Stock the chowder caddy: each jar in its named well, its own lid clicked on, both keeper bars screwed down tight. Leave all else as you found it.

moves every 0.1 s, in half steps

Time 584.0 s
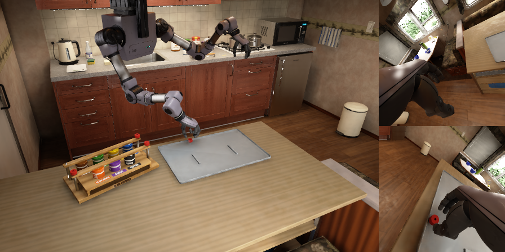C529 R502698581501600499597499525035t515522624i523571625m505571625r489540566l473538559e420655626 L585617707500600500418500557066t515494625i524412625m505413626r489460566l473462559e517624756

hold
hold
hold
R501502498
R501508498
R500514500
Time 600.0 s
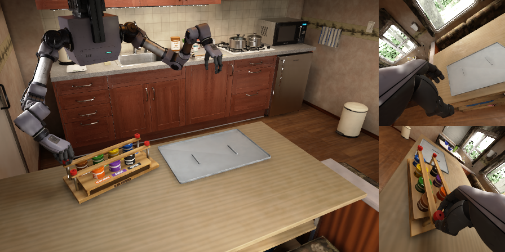C529 R366679491500600499599500488016t514532624i522565626m505559624r489540563l473538557e305643562 L532617628500600500436500577066t515494625i524412625m505413626r489460566l473462559e480624693

R503500504499612497500m500490496r500500497l500500498
R504500502499610497500l500500498
R504500502498612499500t504524491i499486496m500492497r500500497l500500498
R504500500498614499500t504522492i499487496m500494497l500501498
R504500500498612499500t504520493i499489497m500495498r500501497l500501498
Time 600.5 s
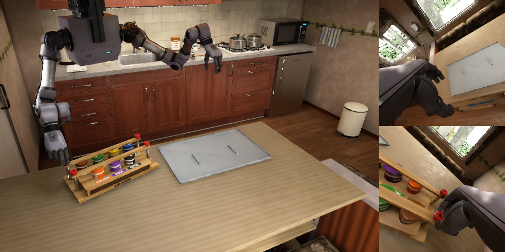C529 R365678491500600499546499411016t513530624i522564626m505558624r489540559l473538554e313655579 L532617628500600500436500577066t515494625i524412625m505413626r489460566l473462559e480624693

R504500500499614502500t505519494i499490497m500496498l500501498
R505500498499612502500t505518494i499491497r500501498l500501498
R505500498499614502500m500497498r500501499
R506500496499612502500t505518495m500497499r500501499
R506500496499610502500t504514496i499494498m500498499l500501499
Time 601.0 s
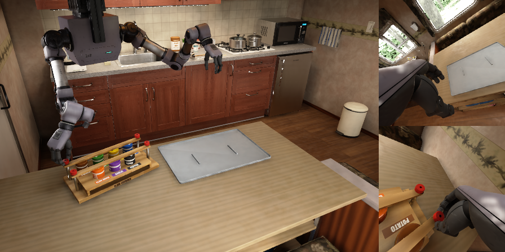C529 R365679492499600501451500413017t513529624i522563625m505558624r488542557l472539552e340654582 L532617628501600500436500577066t515494625i524412625m505413626r489460566l473462559e480624693

R504498495497594501500t502505499i500498500m500499500l500501500
R504498495497574501500t501500500i500501500m500500499r500499501l500500501
R503498493499546502500t501500500m500501500l500499501
Rt502500500i500501500
R502498496500480500500t502500500i500501500m500501500
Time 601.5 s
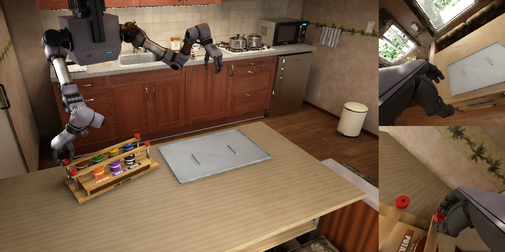C529 R366679492498600501413499451021t512526624i522564625m505561625r488541557l472539552e351647574 L532617628501600500436500577066t515494625i524412625m505413626r489460566l473462559e480624693

R501500498498448499500t501498500i500504500m500502500
R501500498498420499500t501495500i501506500m500508500r500500502l500499502
R501500498500402500500t502496500i500504500m500510500r500499505l500499504
R500500500500390500500i500502500r500499506l500499505
R499500502500390500500t501501500m500503500r500499506l500499505
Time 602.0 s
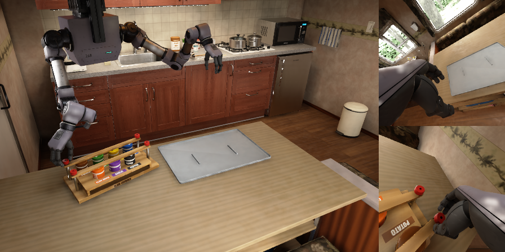C529 R366679491498600500465499406033t515522625i522570625m505570625r489540561l473538556e337656582 L532617628500600500436500577066t515494625i524412625m505413626r489460566l473462559e480624693

R499500502501388498500r500500504
R500500500501388498500l500500502
R498500499501390498500t500501500m500499501
R500500500501388498500r500500501
R499500502501390498500m500499500
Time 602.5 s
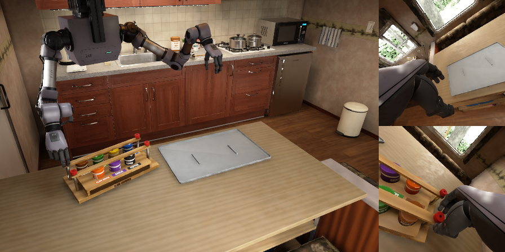C529 R366679491498600498559500420032t515523625i522570625m505570626r489540565l473538559e311654577 L532617628500600500436500577066t515494625i524412625m505413626r489460566l473462559e480624693

R500498500502390496500
R498498499504390497500
R499498497504390497500
R499498497503388499500
R501498498501392498500t500502500i500499500m500499500
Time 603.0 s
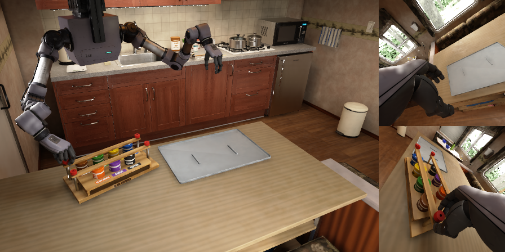C529 R366679491500600498600500494031t515524625i522570625m505569625r489540566l473538559e307642560 L532617628500600500436500577066t515494625i524412625m505413626r489460566l473462559e480624693

R502498501503404499500t500505500i500495500m500495500
R501498503503426499500t500505500m500492500
R499498502503456499500t500505500i500495500m500496500
R499498502502480501500t500505500i500499500m500495500
R499500502t500504500
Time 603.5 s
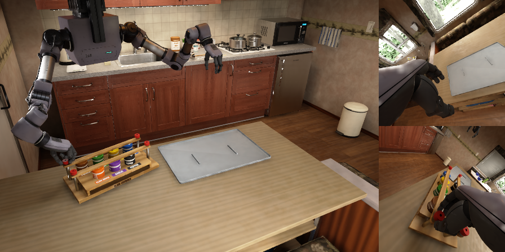C529 R366678491502600499583498556021t515529625i522567626m505563625r489540566l473538559e322634551 L532617628501600500436500577066t515494625i524412625m505413626r489460566l473462559e480624693

Rt500501499i500497499m500499500
Rt501512496i499492498m500496498r500500499l500500499
Rt502523492i499486496m500491495r500500497l500500497
R498500499500504500500t503530488i499483495m500487494
R500500500500526500500t504529488r500500497
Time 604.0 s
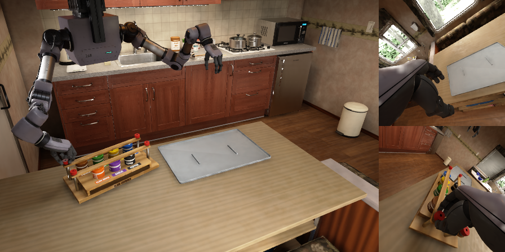C529 R366679491502600500584499554017t514532624i522565626m505561624r489540563l473538557e322634551 L532617628501600500436500577066t515494625i524412625m505413626r489460566l473462559e480624693

R500500500500552500500t504529488i499483494m500487494r500500497l500500498
R500500500500580500500l500500498
R500500500500600500500t505527489m500488495r500500497l500500498
R500500500500608500500t505526490i499485495m500489495r500500497l500501498
R500500500498612499500t505525491m500490496l500501498
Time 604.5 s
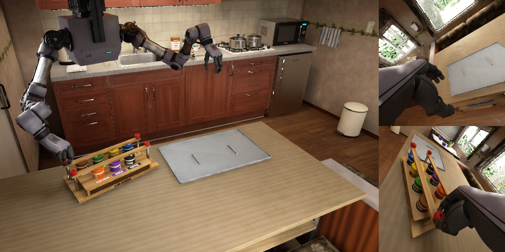C529 R366679491500600499598500478016t514532624i522565625m505560624r489540559l473538554e305643562 L532617628500600500436500577066t515494625i524412625m505413626r489460566l473462559e480624693

R502500501498612499500t505524491i499486496r500501497l500501498
R503500499498610499500t504523491m500491496l500501498
R503500499500610500500t504522492i499487496m500492497
R504500497500612500500i499488496m500493497r500501499l500501499
R504500497499612502500t504522492r500502499l500501499
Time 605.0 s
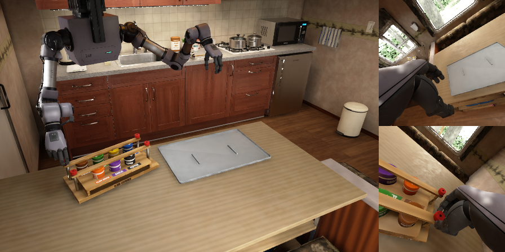C529 R366679492500600499536499407017t514530624i522564625m505560624r488542556l472540551e313655579 L532617628501600500436500577066t515494625i524412625m505413626r489460566l473462559e480624693

R504500497499612502500t504522493i499489497
R504500497499612502500i499490497m500494497
R502500496499614502500t504523492
R502500496501610503500
R504500495501608503500t504517495i499493498m500496499
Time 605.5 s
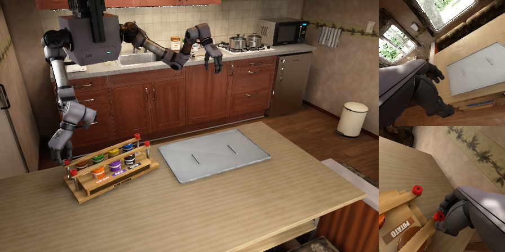C529 R366679492500600500443500418017t513529624i522563625m505560624r488543556l472540551e340655582 L532617628501600500436500577066t515494625i524412625m505413626r489460566l473462559e480624693

R503500495501594503500t502506499i500498500m500499500
R502500496501576503500t501500500i500501500m500501500
R502500496501546503500t502500500
R502500496501516503500t502500500i500502500
R501500498502480501500i500502500m500501500
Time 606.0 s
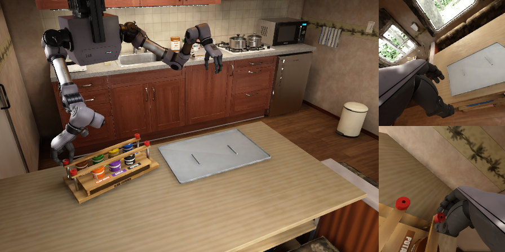C529 R366679491499600499414498450022t512526625i522564625m505562624r488543556l472540551e350647574 L532617628501600500436500577066t515494625i524412625m505413626r489460566l473462559e480624693

R500500500502448501500t502499500i500504500m500503500
R500500500502420501500t502496499i501506500m500508500r500499503l500499502
R500502500502400501500t502497499i500505500m500508500r500499505l500499504
R499502502500392500500m500505500r500499505l500499505
R499500502500388500500t501500500m500502501r500499505l500499505
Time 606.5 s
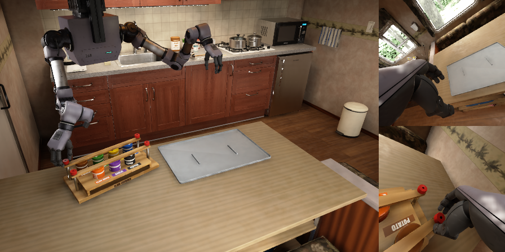C529 R366679491498600499475499403033t515522624i523570625m505570625r488542561l473539555e337656583 L532617628500600500436500577066t515494625i524412625m505413626r489460566l473462559e480624693

R499500502500390500500t500501500r500499505l500499504
R500500500501388498500r500499504l500499504
R499502502501388498500r500499503
R500500500501390498500
R500500500503388499500
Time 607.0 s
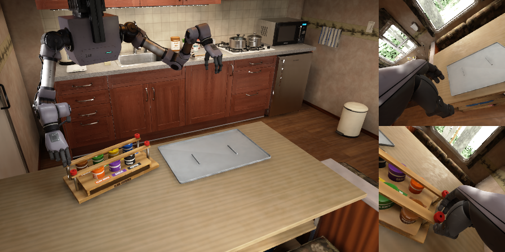C529 R366679491499600498559499419032t515523624i523570625m505570625r489540566l473538560e310654577 L532617628500600500436500577066t515494625i524412625m505413626r489460566l473462559e480624693

R498500499503388499500
R498498499503388499500
R500498500503390499500
R501498498503390499500
R501498498504394497500t500501500i500499500m500498500
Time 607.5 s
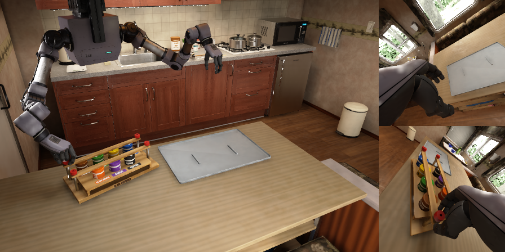C529 R366679491500600498599500514032t515523624i523570625m505570625r489540566l473538560e307642560 L532617628501600500436500577066t515494625i524412625m505413626r489460566l473462559e480624693

R500498500504404497500t500504500i500495500m500495500
R501498503503424499500t500508500i499492500m500495500
R501498503502454501500t500509500i500496500m500494500
R500500500502484501500t500503501i500501500m500494500
R500500500502520501500t500499500i500498500m500499500
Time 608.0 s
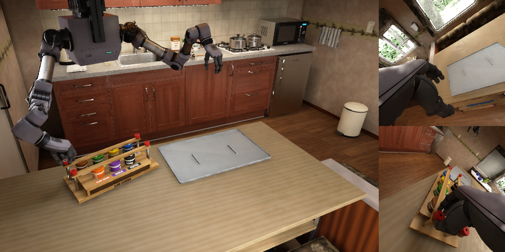C529 R366679491502600499583499556020t515530625i522567626m505563626r489540566l473538560e322634551 L532617628501600500436500577066t515494625i524412625m505413626r489460566l473462559e480624693

R499500502502552501500t501509497i499491498m500496498r500500499l500500499
R497502501501582503500t502520492i499485496m500492495r500500497l500500497
R497502501500600500500t504529488i499483494m500487493
R499500502500610500500r500500497
R501500503498612499500t504528489i499482494m500487495r500500497l500500498
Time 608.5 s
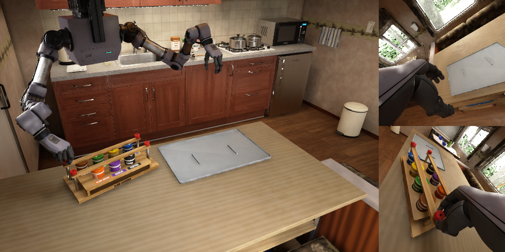C529 R366679491500600499598500479016t514532623i522565625m505561624r489540562l473538557e305643562 L532617628500600500436500577066t515494625i524412625m505413626r489460566l473462559e480624693

R502500501498612499500t505527489l500500498
R502500501499614497500m500489495r500500497l500500498
R503500499498614499500r500501497l500500498
R503500499498612499500t505526490i499485495m500491496l500501498
R503500499500612500500t505525490r500501498l500501498
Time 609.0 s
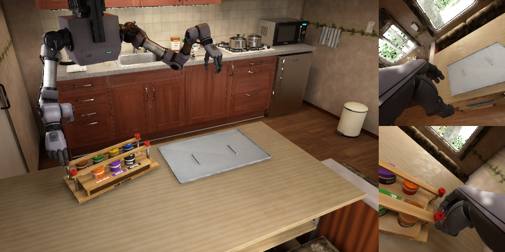C529 R366679492500600499545499411016t514531624i522563625m505560624r488541558l473538554e313655579 L532617628501600500436500577066t515494625i524412625m505413626r489460566l473462559e480624693

R504500497499610502500t505525491i499487496m500493497r500501498l500501498
R505500498499614502500t505524491l500501498
R504500497499612502500i499488496r500501499
R504500495499614502500t506524492m500494498r500501499l500501499
R504500495498610504500t504518494i499491497m500496498
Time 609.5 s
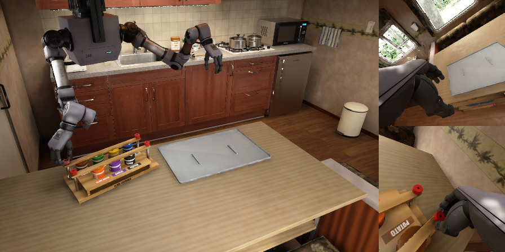C529 R366679492499600500442500418017t513529624i522562625m505560624r488543556l472540551e340655582 L532617628501600500436500577066t515494625i524412625m505413626r489460566l473462559e480624693

R504498495498596504500t502507498i500497499m500499499
R503498495499572502500t501500500i500501500m500500499r500499501l500499501
R503498495499544502500i500501500m500500499
R502498496500516500500t502500500i500502500m500501500
R501500498500480500500t502501500i500502500
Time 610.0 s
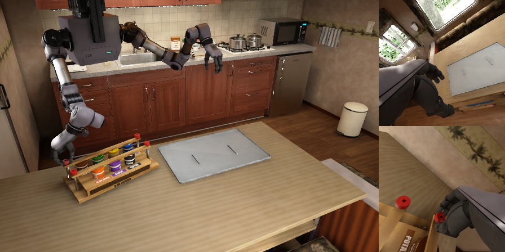C529 R366679492499600500414499449022t512526624i522564625m505562624r488542557l472539552e350647574 L532617628501600500436500577066t515494625i524412625m505413626r489460566l473462559e480624693

R501500498500450500500t502499499i500504500m500502500
R500502500500420500500t502496499i501505500m500507500r500499502l500500502
R500502500500400500500t503496500m500509501r500499505l500499504
R497500501500392500500t502498500r500499505l500499505
R500498500500390500500t501500501m500502501r500499506l500499504
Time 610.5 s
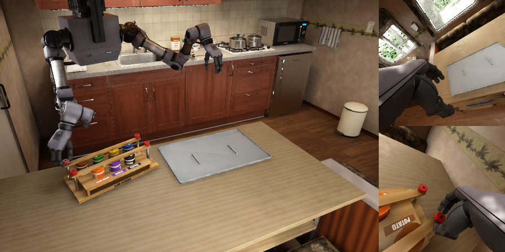C529 R366679491498600500475499403033t515523624i522569625m505571625r489541561l473538556e337656583 L532617628500600500436500577066t515494625i524412625m505413626r489460566l473462559e480624693

R500498500498390499500r500499505l500499504
R500500500501388498500
R499500502501390498500r500500502
R500500500501390498500
R497500501501388498500
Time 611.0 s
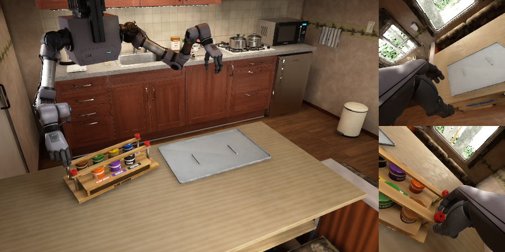C529 R366679491499600498559499420032t515523624i522569625m505570625r489540566l473537559e311654577 L532617628500600500436500577066t515494625i524412625m505413626r489460566l473462559e480624693

R498498499504390497500
R499498497504388497500
R501498498504388497500
R500498500501390498500
R500498500501392498500t500502500i500499500m500498500
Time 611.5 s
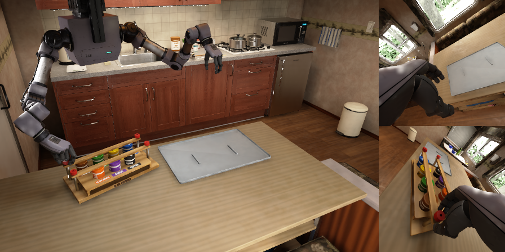C529 R366679491501600498599500514032t515523624i522569625m505570625r489540566l473537559e307642560 L532617628501600500436500577066t515494625i524412625m505413626r489460566l473462559e480624693

R500498500503408499500t500506500i500496500m500495500
R502498501504426500500i499493500m500495500
R501498503502456501500t500505500i500496500m500495500
R500498500502480501500t500505500i500501500m500495500
Rt500500499i500499500m500497500
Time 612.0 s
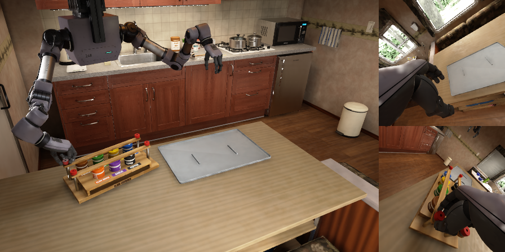C529 R366679491502600500583499556021t515529625i522567625m505564626r489540566l473537559e322634551 L532617628501600500436500577066t515494625i524412625m505413626r489460566l473462559e480624693

R500500500t501511497i499493498m500496498r500500499l500500499
R499500502500500500500t502521492i499486496m500490495r500500497l500500497
R500500500t503530488i499483494m500487493
Rr500500497
R500500500500504500500t505528489i499484495m500487494r500500497l500500498
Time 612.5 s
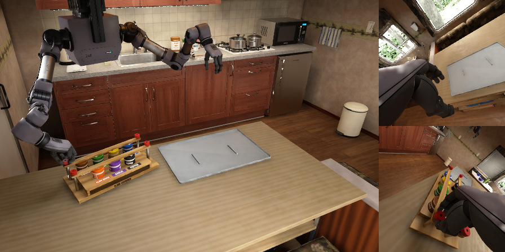C529 R366679491502600500583498556017t514532624i522565625m505562624r489540563l473537557e322634550 L532617628500600500436500577066t515494625i524412625m505413626r489460566l473462559e480624693

R500498500500526500500l500500498
R500500500499554502500r500500497l500500498
R500500500499582502500m500488495r500501497l500500498
R500500500500600500500
R500500500499608497500t504527489m500489495r500501497l500501498
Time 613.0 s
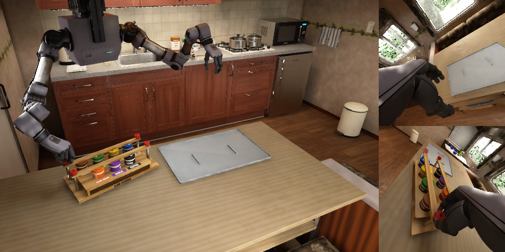C529 R366679491500600499600500498017t515532624i522565625m505561624r488541558l473537554e308641559 L532617628500600500436500577066t515494625i524412625m505413626r489460566l473462559e480624693

R500500500499610497500
R502500501498612499500
R503500499500610500500t503526490i499485495m500490496r500501499l500501499
R503500499500610500500l500501499
R504500497500612500500t504525490m500491496r500502499
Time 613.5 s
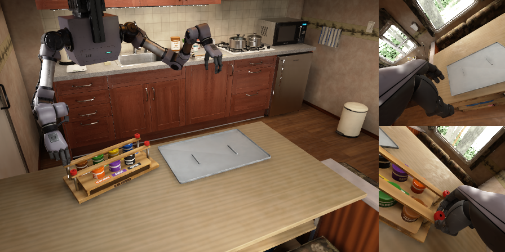C529 R366679492500600499554499416017t515531624i522564625m505561625r488542556l473539552e308653576 L532617628500600500436500577066t515494625i524412625m505413626r489460566l473462559e480624693

R504500497497614501500i499486496l500501499
R502500496499614502500t504525491i499487496m500492496
R502500496501614503500
R503500495501612503500
R504500495500612504500t504524491i499489496m500494497
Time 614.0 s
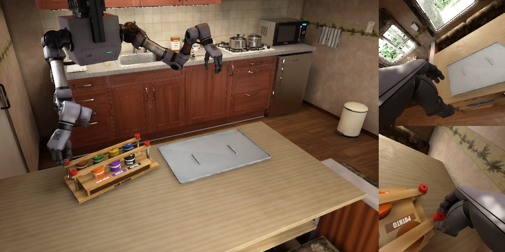C529 R366679492500600500469500405017t514529624i522563625m505560624r488543555l472540551e335656583 L532617628501600500436500577066t515494625i524412625m505413626r489460566l473462559e480624693

R502500496500610504500t504519494i499492497m500496498
R502500496501594503500t502507498i500498499m500498499
R502500496501574503500t501500500i500501500m500499500
R502500496501546503500t501500500i500501500m500501500
R502500496501516503500t502500500i500502500
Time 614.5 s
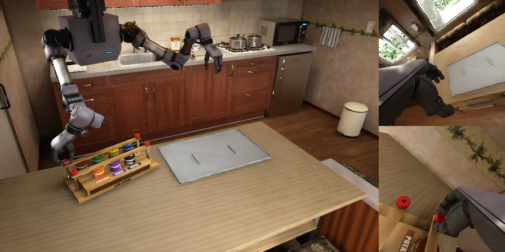C529 R366679491499600499413499451022t512526624i522563625m505562624r488543555l472540551e350648575 L532617628501600500436500577066t515494625i524412625m505413626r489460566l473462559e480624693

R501500498502480501500m500501500
R500500500502448501500t502499500i500504501m500503500
R499502502502420501500t502497500i501506501m500507500r500499503l500499502
R499502502502402501500i500505500m500507500r500497506l500499504
R499502502500392500500t501498500r500497507l500499504
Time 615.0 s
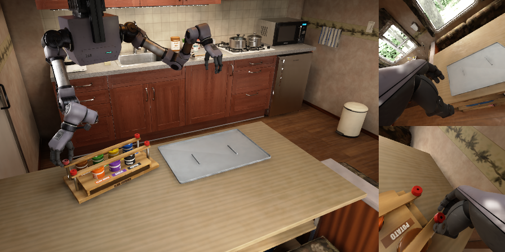C529 R366679491498600499456499410031t515523625i522569625m505569624r488541560l473539554e341654581 L532617628500600500436500577066t515494625i524412625m505413626r489460566l473462559e480624693

R500500500500390500500t501500500i500501500m500502501r500498506l500499505
R500500500500386500500t500501500r500500505l500499504
R500500500501386498500r500500503l500499504
R499500502503388499500r500500502
R499500502503388499500
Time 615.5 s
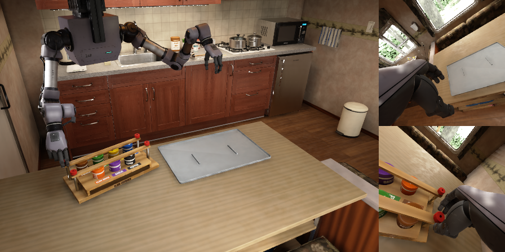C529 R366679491498600498551499414032t515524625i523570625m505570625r489540566l473538559e316656580 L532617628500600500436500577066t515494625i524412625m505413626r489460566l473462559e480624693

R500500500503388499500
R498500499501388498500
R499500497502388496500
R500500500504390497500
R500498500503390499500
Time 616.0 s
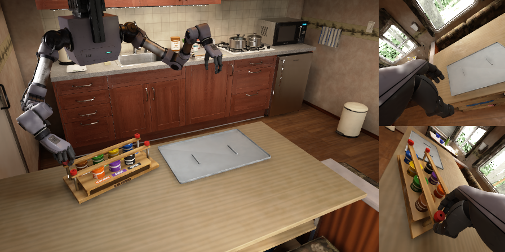C529 R366679491500600498600499495032t515524625i523570625m505570625r489540566l473538559e304644564 L532617628500600500436500577066t515494625i524412625m505413626r489460566l473462559e480624693

R500498500503392499500t500502500i500498500m500498500
R500498500503406499500t500506500i500495500m500495500
R502498501503424499500m500495500
R502498501504454502500t500505500i499495500m500495500
R499498502504484502500t500505500i500500499m500495500
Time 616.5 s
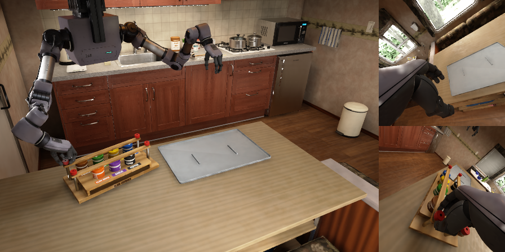C529 R366679491502600500583499556021t515529625i522566626m505564625r489540566l473538559e321634551 L532617628501600500436500577066t515494625i524412625m505413626r489460566l473462559e480624693

R499500502502520501500m500495500
R498502499500552500500t501507498i500495499m500498499
R499502502500580500500t502517494i499488498m500492496r500500498l500500498
R499502502500602500500t504527489i499483496m500487493r500500497
R499500502500612500500t504528489i499483495l500500497
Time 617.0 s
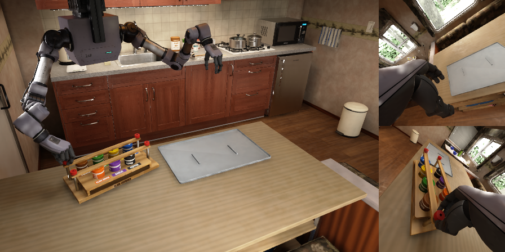C529 R366679491500600499600500498017t514532624i522565626m505561625r489540564l473538558e308641559 L532617628500600500436500577066t515494625i524412625m505413626r489460566l473462559e480624693

R501500503501610498500i499483494m500487494r500500497
R502500501499612497500m500488495r500500497l500500498
R504500502498610499500t504526489i499484495m500489495l500500498
R504500502498614499500t504526490i499486496m500491496r500500497l500500498
R503500499500612500500t504525491l500500498
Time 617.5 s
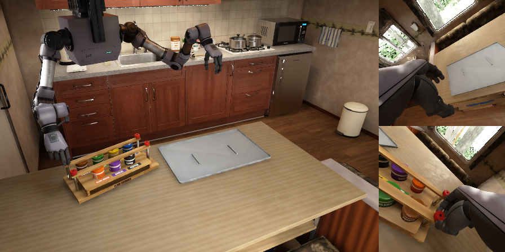C529 R366679491500600499562499421016t514531624i522564625m505560624r489540560l473538555e309653576 L532617628500600500436500577066t515494625i524412625m505413626r489460566l473462559e480624693

R503500499500612500500t505524491i499488496m500492496r500501497l500501498
R504500497499614502500t505523492m500493497l500501498
R504500497499612502500t505522492i499489496r500501498l500501498
R504500497499612502500i499490497m500495498r500501499
R504500497499612502500r500501499l500501499
